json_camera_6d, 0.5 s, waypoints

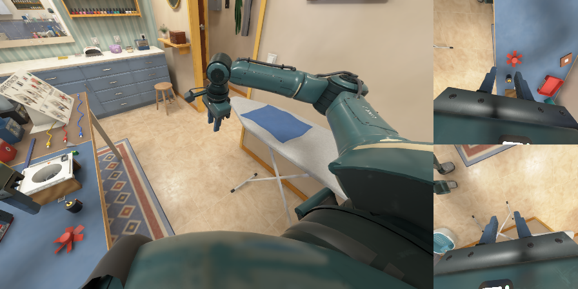R -12 -76 547, -10 58 81, -48 -74 47, 36. L -431 149 314, 0 72 69, -91 30 -30, 39. Base. Camera 1406, 0 -72 -69
{"right": {"position": [-0.012, -0.076, 0.547], "rotation": [-0.871, 0.344, -0.350, -0.481, -0.739, 0.471], "gripper": 0.036}, "left": {"position": [-0.431, 0.149, 0.314], "rotation": [0.424, 0.624, -0.656, -0.906, 0.295, -0.305], "gripper": 0.039}, "base": [0.000, 0.000, 0.000]}

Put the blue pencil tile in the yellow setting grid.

{"right": {"position": [-0.013, -0.076, 0.547], "rotation": [-0.871, 0.345, -0.348, -0.481, -0.740, 0.470], "gripper": 0.036}, "left": {"position": [-0.431, 0.148, 0.315], "rotation": [0.433, 0.620, -0.654, -0.902, 0.300, -0.312], "gripper": 0.039}, "base": [0.096, -0.078, 0.234]}
